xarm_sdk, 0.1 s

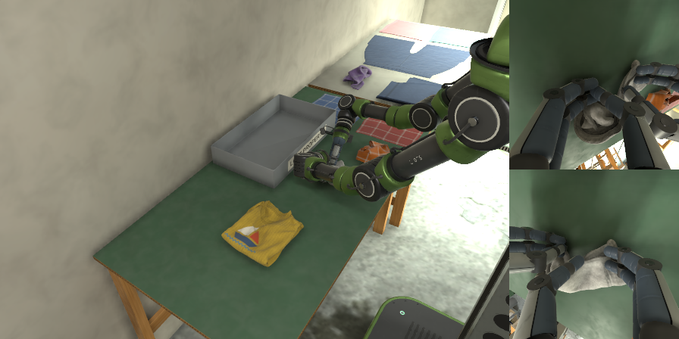R 580 -219 29, 5 37 -93, 35 -88 -33, 29, tips 0 -23 146, 12 22 147, -12 23 146. L 571 -145 15, 0 -47 -88, 0 -88 47, 0, tips 0 3 144, 12 -3 145, -12 1 145. Base. Camera 53 947 1004, 49 -61 -62, -80 -59 -4
right.set_servo_cartesian([579.9, -218.6, 28.6, -160.3, -9.9, 18.0])
right.set_gripper_position(192)
right.move_thumb(0.0, -23.2, 145.6)
right.move_index(11.5, 22.4, 146.5)
right.move_middle(-11.5, 22.6, 146.4)
left.set_servo_cartesian([570.8, -144.6, 15.0, 152.0, 0.0, 0.2])
left.set_gripper_position(0)
left.move_thumb(0.0, 3.0, 143.8)
left.move_index(11.5, -3.3, 144.9)
left.move_middle(-11.5, 0.9, 145.0)
base.move(0.0, 0.0, 0.0)

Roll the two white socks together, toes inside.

right.set_servo_cartesian([580.5, -218.4, 33.5, -160.1, -10.1, 18.0])
right.set_gripper_position(235)
right.move_thumb(0.0, -24.0, 145.4)
right.move_index(11.5, 22.8, 146.6)
right.move_middle(-11.5, 34.2, 148.8)
left.set_servo_cartesian([578.7, -142.7, 24.8, 152.1, -0.1, 0.2])
left.move_thumb(0.0, -6.8, 138.7)
left.move_index(11.5, 3.0, 141.9)
left.move_middle(-11.5, 8.2, 141.3)
base.move(0.1, 0.0, 0.0)
